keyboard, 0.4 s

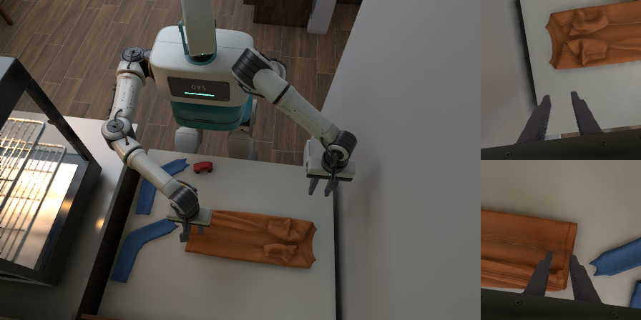R -138 1058 332, 1 100 0, -99 1 15, 33. L 269 943 423, 0 100 -5, -99 0 10, 40. Base. Camera 1829, 1 87 50, 100 -1 0

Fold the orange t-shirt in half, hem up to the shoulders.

R> d1 f11 s5 j1
